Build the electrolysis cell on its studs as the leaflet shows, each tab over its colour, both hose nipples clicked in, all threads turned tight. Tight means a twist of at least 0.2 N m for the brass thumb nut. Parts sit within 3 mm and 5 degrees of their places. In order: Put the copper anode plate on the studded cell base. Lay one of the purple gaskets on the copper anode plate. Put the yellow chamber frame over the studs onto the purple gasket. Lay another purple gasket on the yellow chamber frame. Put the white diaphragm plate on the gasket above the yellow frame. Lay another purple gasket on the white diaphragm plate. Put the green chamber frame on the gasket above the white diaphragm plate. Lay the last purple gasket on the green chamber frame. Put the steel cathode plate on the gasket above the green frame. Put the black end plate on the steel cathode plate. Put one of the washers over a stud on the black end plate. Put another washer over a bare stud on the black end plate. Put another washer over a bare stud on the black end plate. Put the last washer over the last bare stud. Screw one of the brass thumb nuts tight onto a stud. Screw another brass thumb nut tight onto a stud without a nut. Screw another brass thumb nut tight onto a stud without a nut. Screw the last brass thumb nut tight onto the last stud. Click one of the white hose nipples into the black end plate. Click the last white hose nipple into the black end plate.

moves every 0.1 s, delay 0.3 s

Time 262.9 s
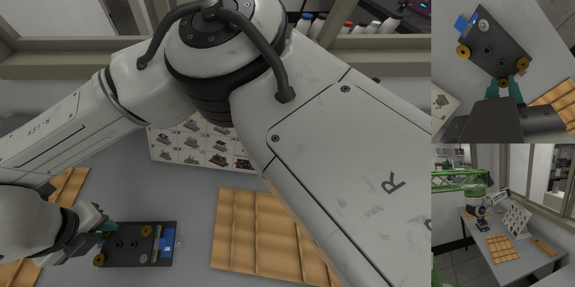C558 R434607251500600500432500427023e504521285

R500500500500556500500
R500500500500555500500
R500500500500555500500
R500500500500552500500
R500500500500533500500
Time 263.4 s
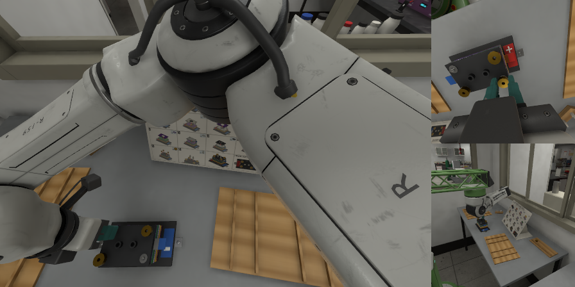C558 R434607251500600500402500521023e504518284

hold
hold
hold
R500500500500500500510
R500500500500500500508
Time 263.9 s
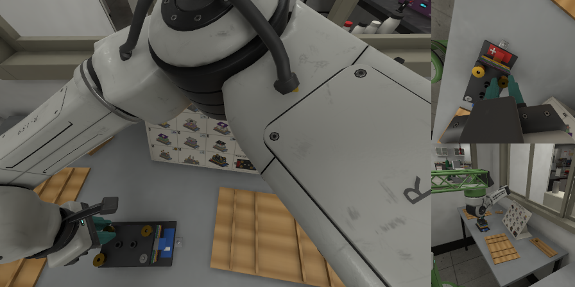C558 R434607251500600500439500579023e503517283

hold
hold
R500500500
hold
R500500500500487500500
R500500500500464500500
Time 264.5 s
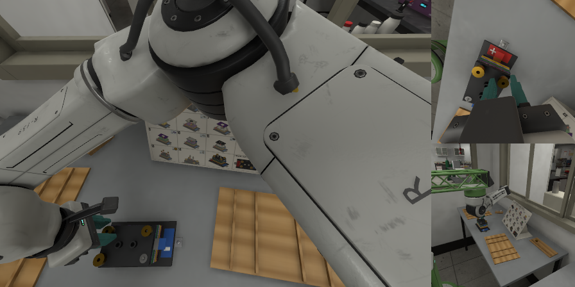C558 R434607251500600500439500579031e503517283

R500500500500448500500
R500499500500442500500
R500499500500441500500
R501500500500442500500
R500500500500442500500
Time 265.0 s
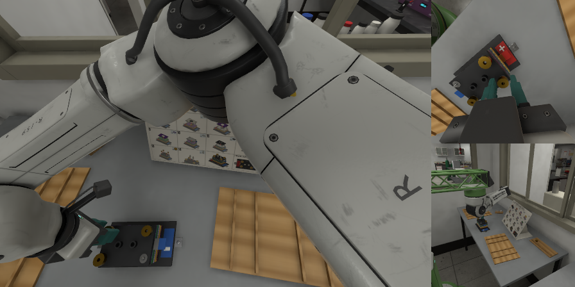C558 R434607251500600500406500534031e503518284

R500500499500442500500
R500500499500442500500
R501500500500441500500
R500500500500441500500
R500500500500442500500
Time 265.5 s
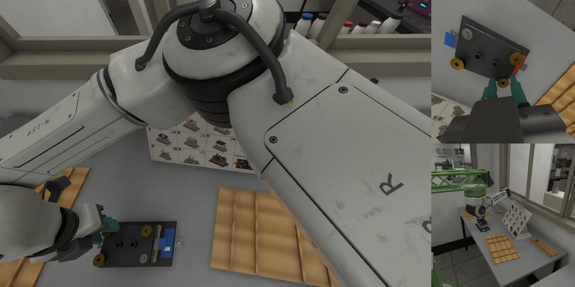C558 R434607251500600500426500433031e504521284

R500499500500442500500
R500499500500442500500
R500500499500442500500
R500500500500442500500
R500500500500441500500
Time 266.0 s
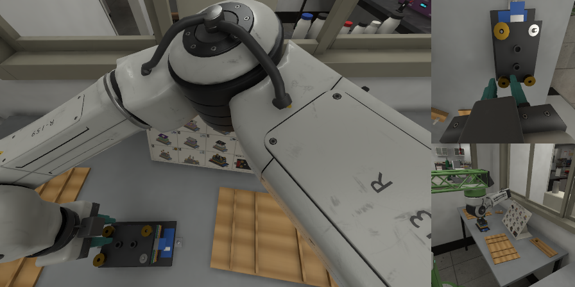C558 R434607251500600500526500403031e505523285

R500500500500441500500
R500500499500442500500
R500499500500442500500
R500499500500442500500
R500500500500442500500
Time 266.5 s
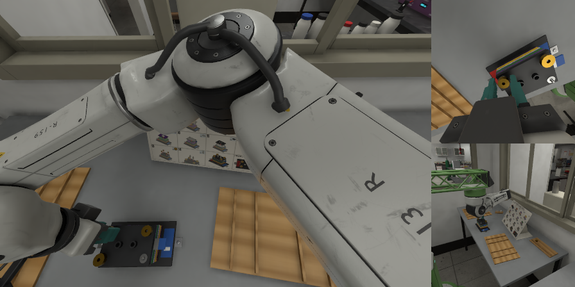C558 R434607251500600500598500479031e505524285

R501500500500442499500
R501500500500442499500
R500500500500454500500
R500500500500477500500
hold
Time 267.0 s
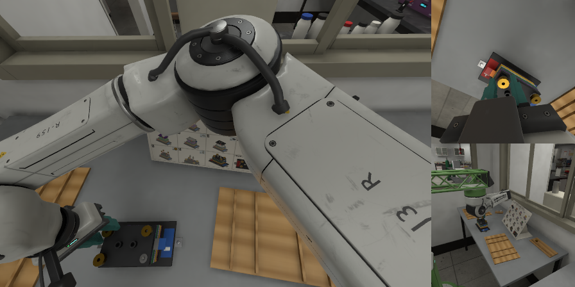C558 R434607251500600500564500577031e505525285

hold
hold
R500500500500501500469
hold
R500500500500500500500
hold
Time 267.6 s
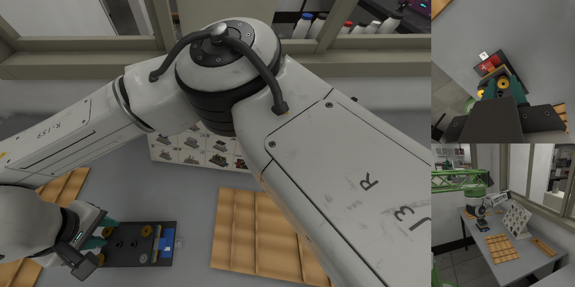C558 R434607251500600500538500593031e505526285

hold
hold
R500499500500513500500
R500499500500536500500
R500499500500552500500
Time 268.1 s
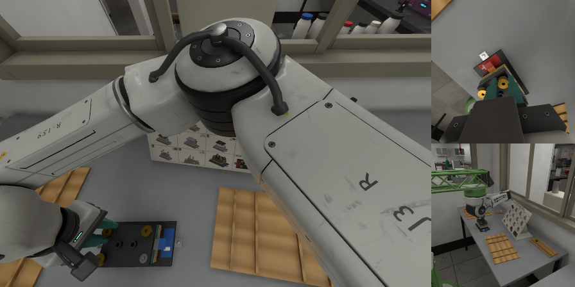C558 R434607251500600500538500592023e505526285

R500499500500557500500
R500499500500558500500
R500499500500558500500
R500499499500558500500
R500499499500558500500
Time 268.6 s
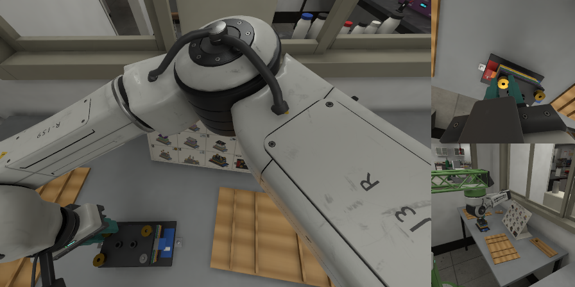C558 R434607251500600500587500549023e505525285

R500499499500558500500
R500499500500558500500
R500499500500558500500
R500499500500558500500
R499499500500558500500
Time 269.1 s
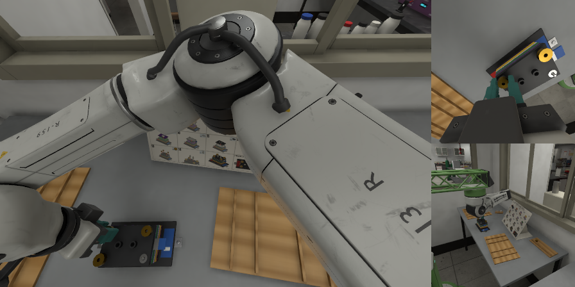C558 R434607251500600500584500445023e505525285

R499499500500558500500
R499499500500558500500
R499499500500558500500
R499499500500558500500
R499499500500558500500e497493498
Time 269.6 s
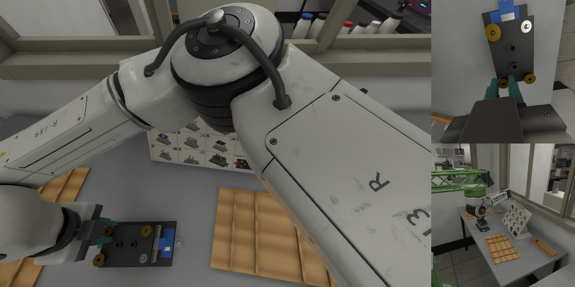C558 R434607251500600500491500400023e505523285

R500499500500558500500
R500499500500558500500
R500499500500558500500
R500499500500558500500
R500499500500558500500
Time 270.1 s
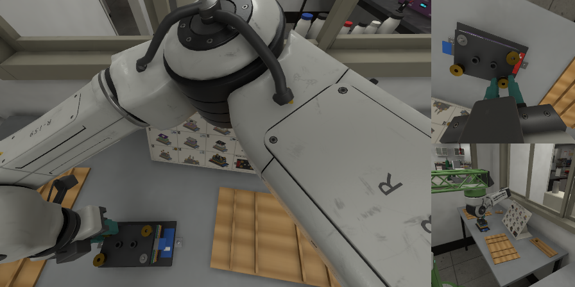C558 R434608251500600500408500461023e504521284

R500499500500558500500
R500499500500545500500
R500499500500522500500
hold
hold
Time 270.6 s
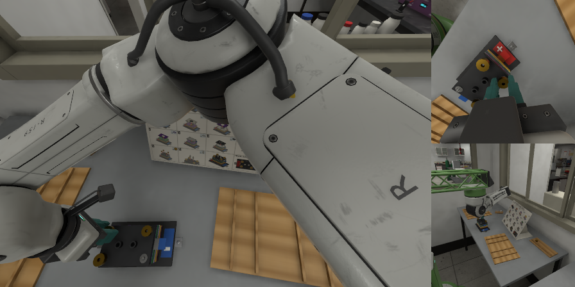C558 R434608251500600500423500563023e503518284

R500499500500500500510
R500499500500500500508
hold
hold
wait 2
R500500500500496500500
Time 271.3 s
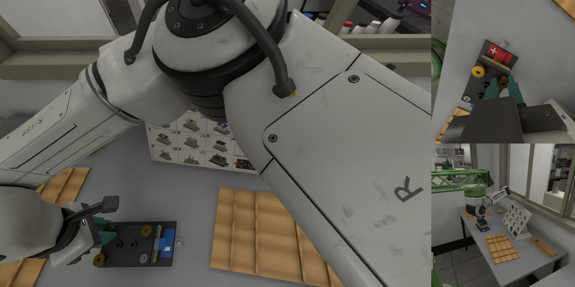C558 R434608251500600500436500577023e503518284

R500500500500476500500
R501500500500454500500
R501500500500444500500
R500500500500442500500
R500500500500441500500
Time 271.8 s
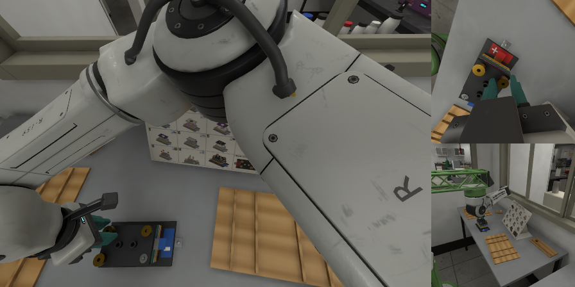C558 R434607251500600500426500567031e503518284

R500499500500441500500
R500499499501442500500
R500500499501442500500
R500500499500442500500
R500500500499442500500
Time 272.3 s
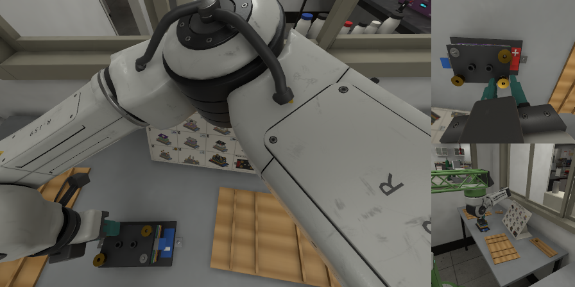C558 R434607251500600500406500466031e504521284

R500499500500442500500
R500499500500441500500
R500500500500441500500
R500500500500442500500
R501500500500442500500
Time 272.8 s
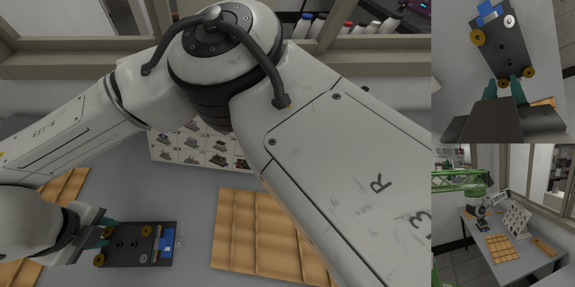C558 R434607251500600500486500401031e505523285

R501500500500442500500
R500500500500442500500
R500499500500442500500
R500499500500441500500
R500499500500441500500
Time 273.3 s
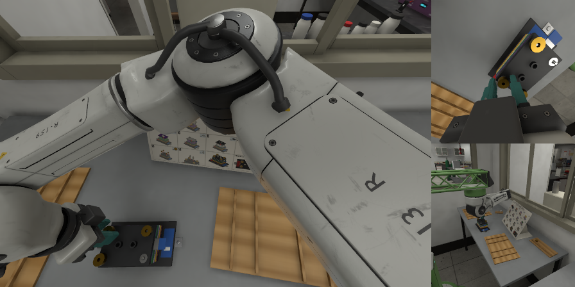C558 R434608251500600500581500442031e505524285

R500500500500442500500
R500500500500442500500
R500500500500442499500
R500500500500446499500
R500500499500466500500
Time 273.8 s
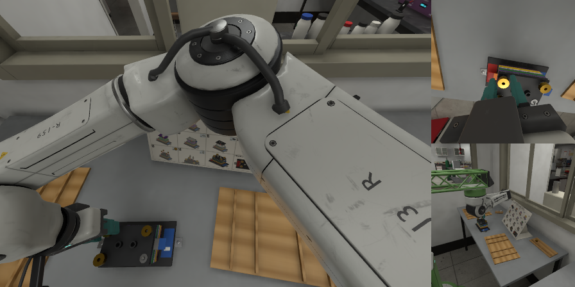C558 R434607251500600500589500546031e505525285

R500499499500487500500
R500499500500498500500
hold
R501500500500501500469
hold
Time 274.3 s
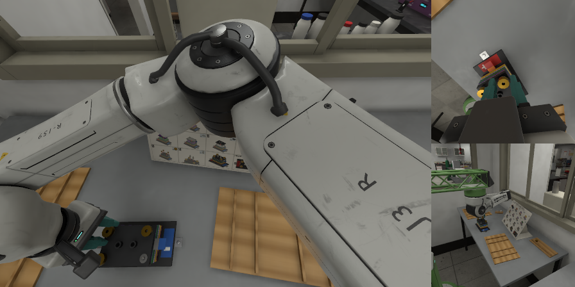C558 R434607251500600500534500594031e505526285

R500500500500500500500
hold
hold
hold
hold
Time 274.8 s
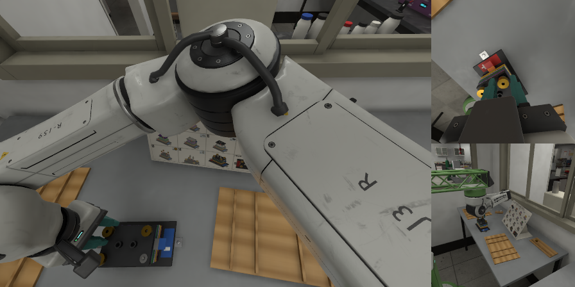C558 R434608251500600500535500594031e505526285

hold
R500499500500504500500
R501499500500524500500
R501500500500545500500
R500499500500556500500
R500499499500558500500
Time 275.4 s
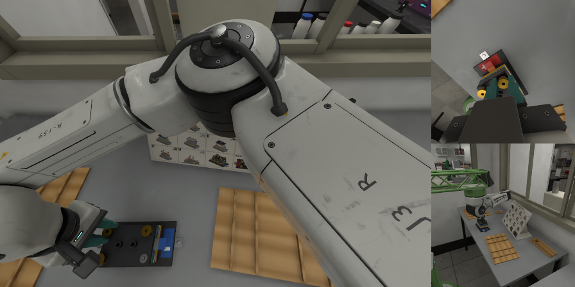C558 R434608251500600500537500593024e505526285

R500499499500558500500
R500499499500558500500
R500500499500558500500
R500500499500558500500
R500499500500558500500
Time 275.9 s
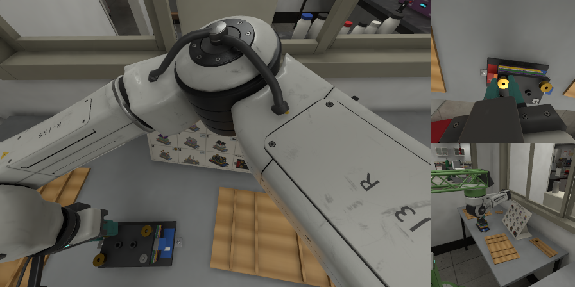C558 R434608251500600500598500522024e505525285

R500499500500558500500
R499499500500558500500
R499499500500558500500
R499499500500558500500
R499500500500558500500
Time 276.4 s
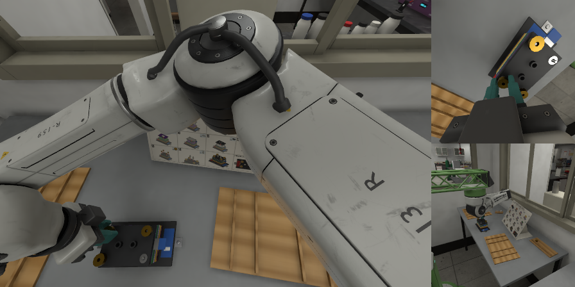C558 R434608251500600500565500424024e505524285

R499500500500558500500
R499500500500558500500e497493498
R499500500500558500500
R499499500500558500500
R499499501500558500500
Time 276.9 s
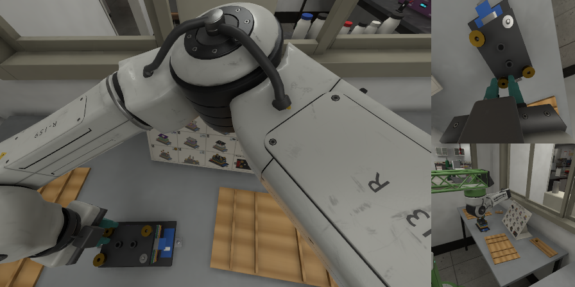C558 R434608251500600500463500407024e505523285

R499500501500558500500
R499500501501558500500
R500500501501558500500
R500499501500558500500
R500499501500554500500
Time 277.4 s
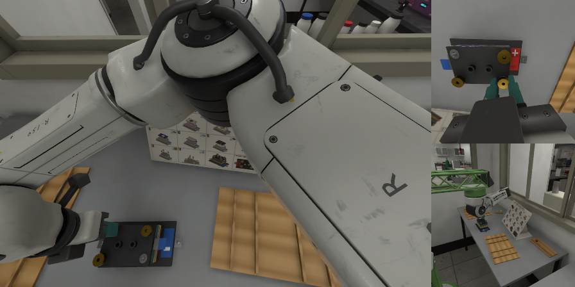C558 R434607251500600500401500489024e504520284

R500499501500534500500
R500499500500513500500
hold
hold
R500499500500499500510
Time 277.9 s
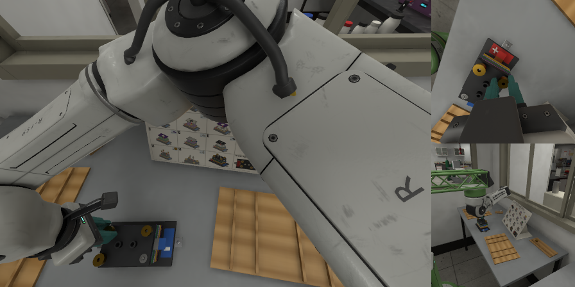C558 R434607251500600500432500573024e503518284

R500499501500499500507
hold
hold
hold
hold
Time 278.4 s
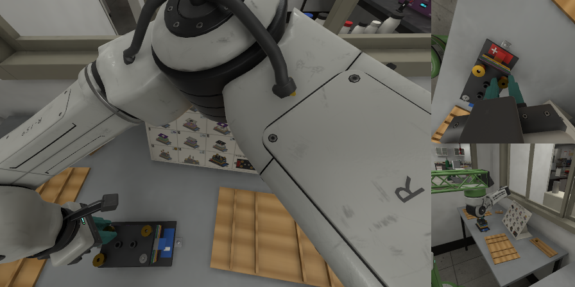C558 R434607251500600500433500575024e503518284

R500500499500496500500
R500500499500476500500
R501500499500454500500
R501500500500444500500
R500500500500442500500
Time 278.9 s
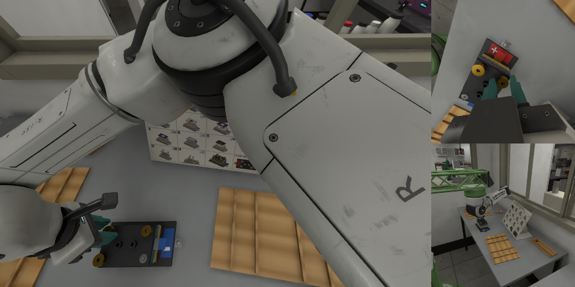C558 R434607251500600500428500570031e503518284

R500500500500442500500
R500499500500442500500
R500499500500442500500
R500500500500442500500
R500500500500441500500
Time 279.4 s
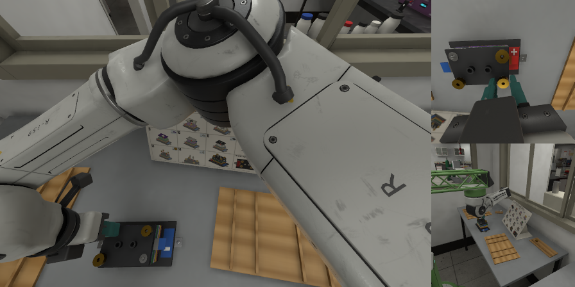C558 R434607251500600500404500474031e504520284

R500500499500441501500
R500500499500442501500
R500499500500442500500
R500499500500442500500
R500500500500442500500
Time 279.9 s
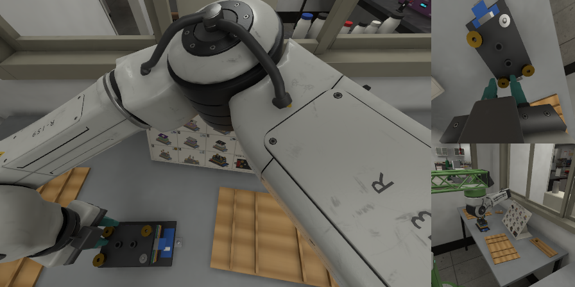C558 R434608251500600500479500402031e505523285

R501500500500441500500
R500500500500441500500
R500500500500442500500
R500499500500442500500
R500499500500442500500
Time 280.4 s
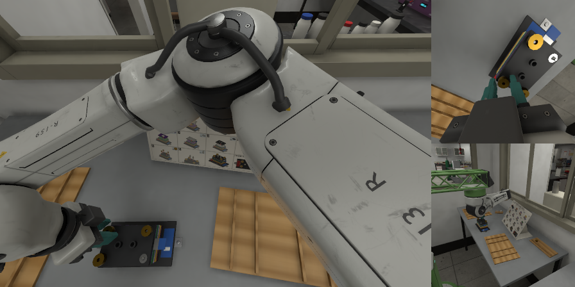C558 R434607251500600500577500437031e505524285

R500500499500442500500
R500500500500442500500
R500500500500441500500
R501500500500442500500
R501500500500446500500
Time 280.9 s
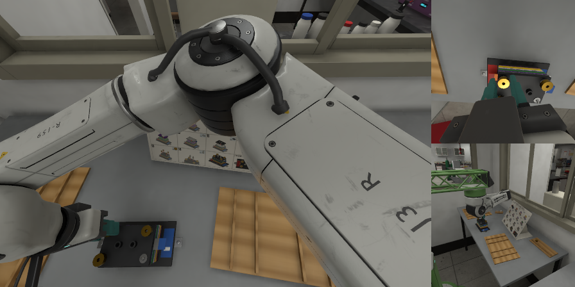C558 R434607251500600500592500539031e505525285

R500499500500466500500
R500499500500487500500
hold
hold
R500500500500501500469
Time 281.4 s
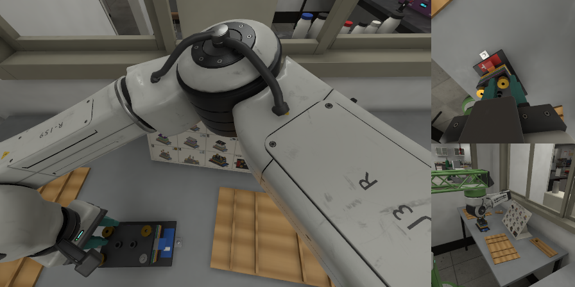C558 R434607251500600500532500595031e506526285

hold
hold
hold
hold
hold
R500500500501504500500
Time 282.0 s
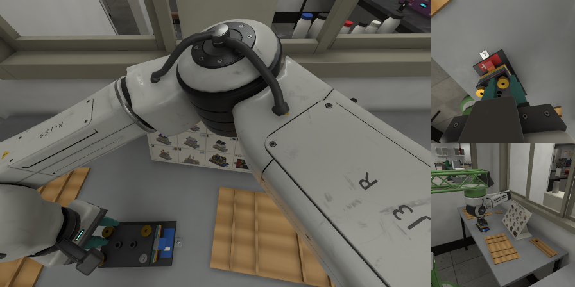C558 R434607251500600500532500595031e506526285

R500500500501524500500
R500500500500545500500
R500500500500556500500
R500500500500558500500
R500500500500558500500
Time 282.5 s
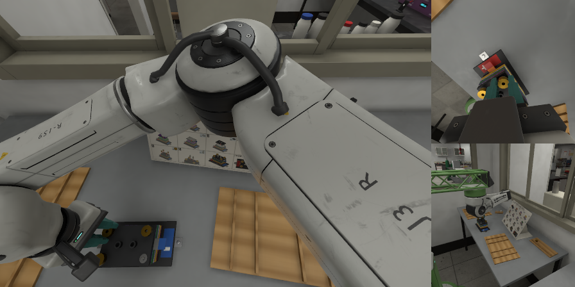C558 R434607251500600500545500589023e505526285

R500500500500558500500
R500500500500558500500
R500500500500558500500
R500500500500558500500
R500500500500558500500
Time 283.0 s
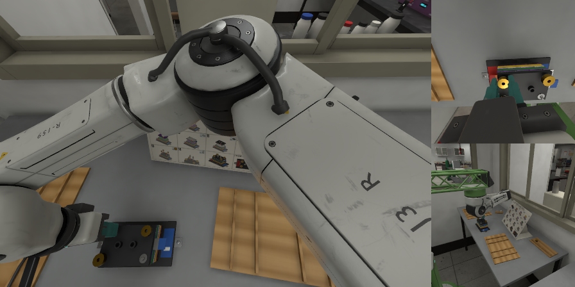C558 R434607251500600500600500503023e505525285

R500500500500558500500
R500500500500558500500e500494500
R500500500500558500500
R500500500500558500500
R500500500500558500500
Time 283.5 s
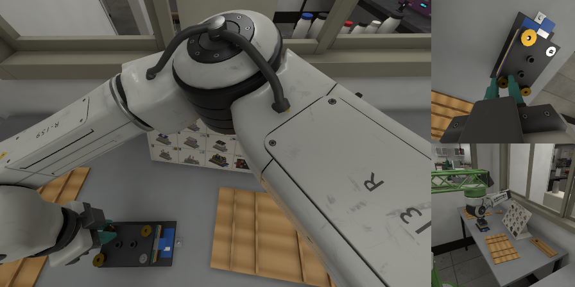C558 R434608251500600500550500413023e505524285

R500500500500558500500
R500500500500558500500
R500500500500558500500
R500500500500558500500
R500500500500558500500
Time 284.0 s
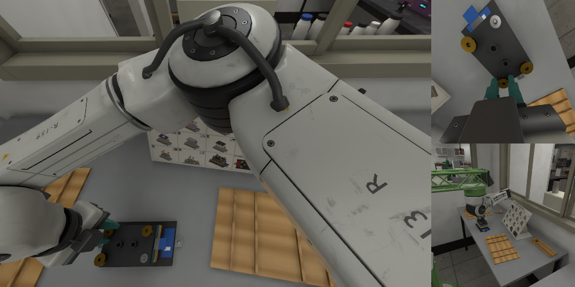C558 R432610251500600500446500416023e503525285

R500500500500558500500
R500500500500558500500
R500500500500558500500
R500500500500554500500
R500500500500534500500
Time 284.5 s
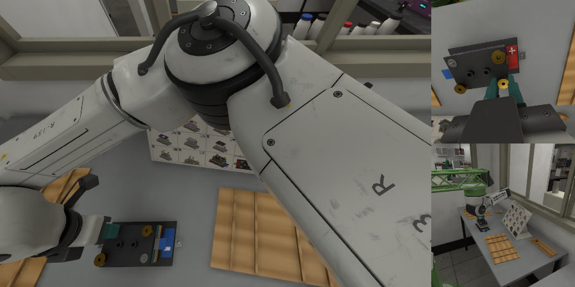C558 R432610251500600500400500508023e503523284

hold
hold
hold
R500499500500500500510
R500499500500500500508
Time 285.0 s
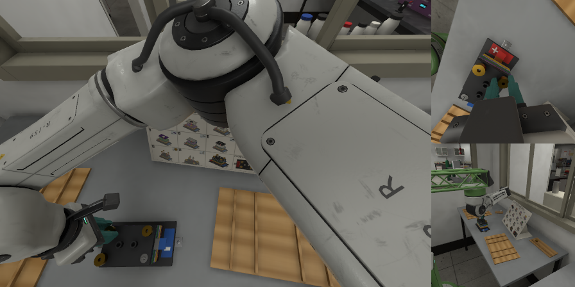C558 R432610251500600500431500573023e502522284

hold
hold
hold
hold
R501500500500487500500
R500500500500464500500
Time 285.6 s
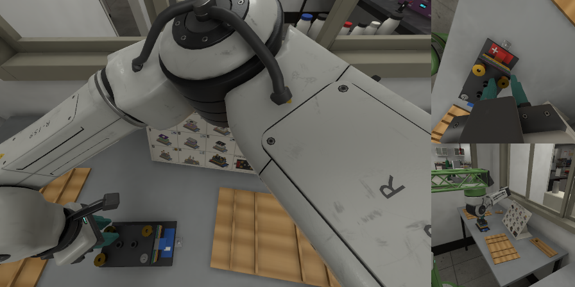C558 R432610251500600500431500573032e502521284

R500500500500448500500
R500500500500443500500
R500500499500442500500
R500499499500441500500
R500499500500441500500
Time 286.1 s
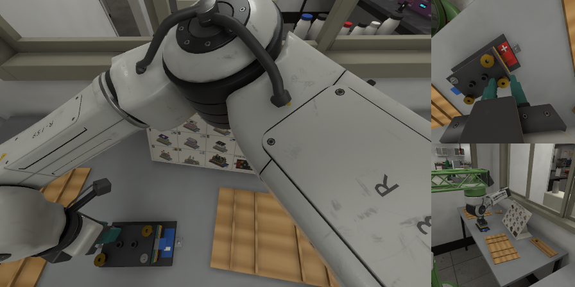C558 R432610251500600500403500525031e503523284

R500500500500442500500
R500500500500442500500
R500500500500441501500
R500500500500441501500
R500500499500442500500
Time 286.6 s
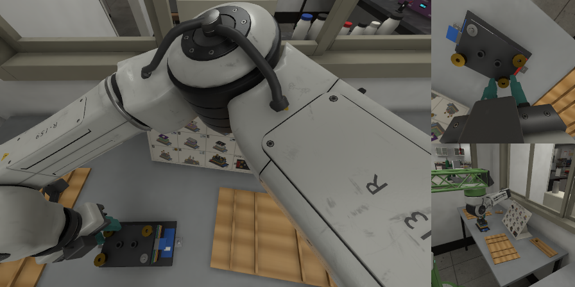C558 R432610251500600500433500425031e503525284

R500499499500442500500
R500499500500442500500
R501500500500442500500
R500500500500442500500
R500500500500442500500
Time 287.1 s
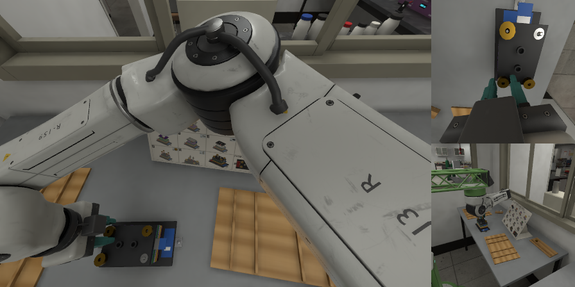C558 R432610251500600500536500407031e504526285

R500499500500441500500
R500499500500441500500
R500500500500442500500
R500500500500442500500
R501500500500442500500
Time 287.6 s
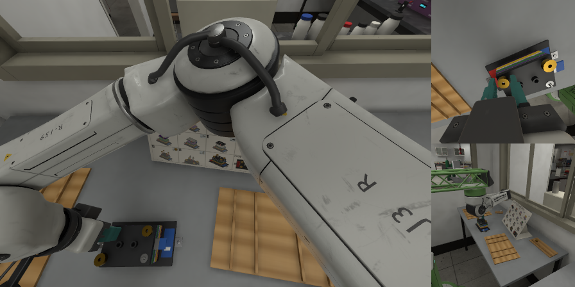C558 R432610251500600500599500489031e504527285

R501500500500442500500
R500500500500442500500
R500499500500455500500
R500499500500478500500
R500500500500494500500
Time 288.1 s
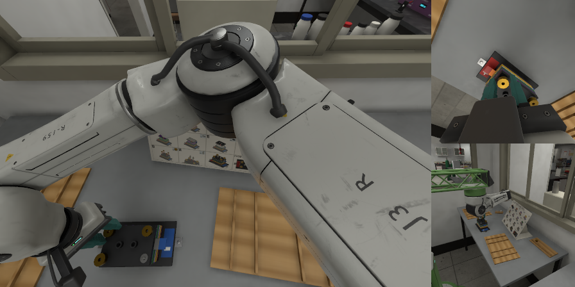C558 R432610251500600500556500583031e504528285

hold
hold
R500499499500500500469
hold
hold
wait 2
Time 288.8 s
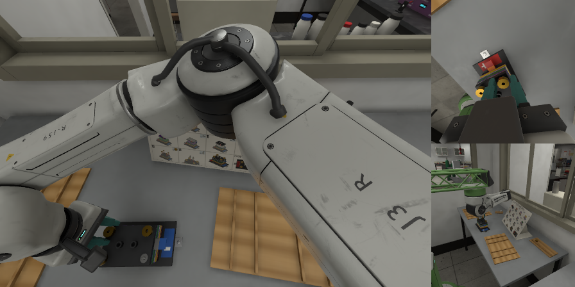C558 R432610251500600500528500596031e504528285

hold
R500500500500513500500
R500500500500536500500
R500500500500552500500
R500500500500557500500
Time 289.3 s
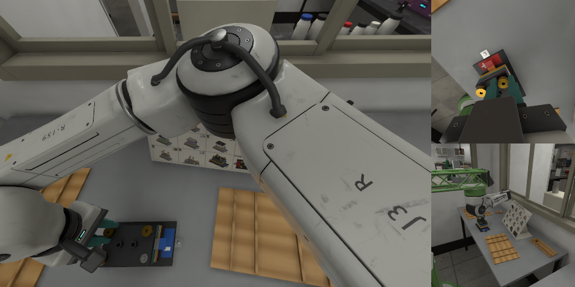C558 R432610251500600500528500596023e504528285

R500500500500558500500
R500500500500558500500
R500500500500558500500
R500500499500558500500
R500500499500558500500
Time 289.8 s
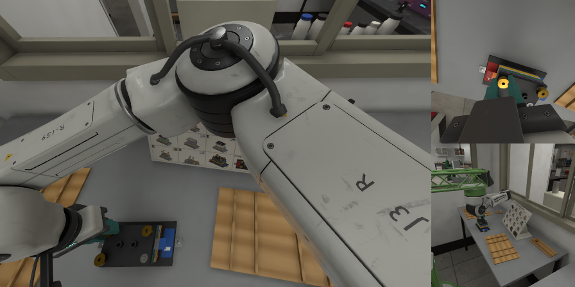C558 R432610251500600500592500538023e504528285

R500500499500558500500
R500500500500558500500
R500500500500558500500
R500500500500558500500
R500500500500558500500
